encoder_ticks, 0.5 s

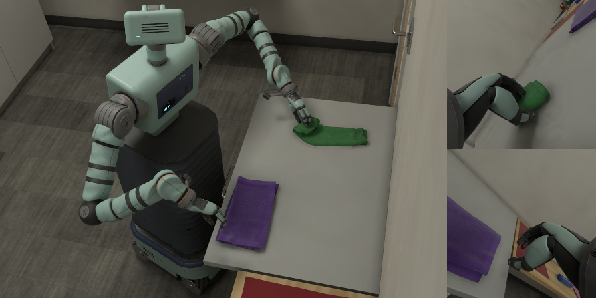R joints 16 50 -3 132 57 -82 52, 484 -268 900, 29 6 -95, 94 19 30, 31, tips 13 18 105, 18 61 105, 3 61 105. L joints -12 74 -11 125 10 -20 64, 422 328 811, 41 -15 -90, -85 31 -44, 34, tips 13 -17 104, 18 -63 105, 3 -63 105. Torso joints 203. Base. Camera 1233 -985 2320, -47 50 -73, 79 61 -10
2226,2617,2014,3547,2701,1115,2640,31,13,18,105,18,61,105,3,61,105,1916,2895,1918,3473,2163,1821,2777,34,13,-17,104,18,-63,105,3,-63,105,203,0,0,2048

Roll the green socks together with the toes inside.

2227,2616,2014,3546,2701,1115,2640,30,13,18,105,18,61,105,3,61,105,1938,2876,1888,3450,2154,1832,2761,21,13,-22,105,18,-56,105,3,-55,105,203,0,0,2048
